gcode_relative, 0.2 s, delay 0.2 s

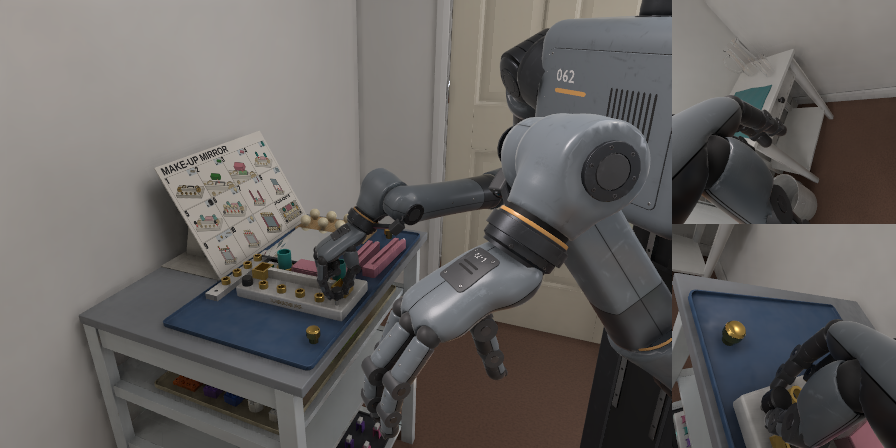R 404 -315 843, 0 -1 -100, 100 -4 0, 6, tips 16 31 123, 25 62 125, 6 45 63, -14 43 56. L 453 203 1042, 0 0 -100, -100 0 0, 96, tips 17 13 122, 29 -106 123, 6 -107 125, -18 -107 121. Camera 627 522 1346, -24 -89 -38, -96 28 -4

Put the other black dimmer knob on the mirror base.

T1 G91 G1 X0.1 Y-0.1 Z-3.3 A0.0 B-0.2 C0.1 S0.0
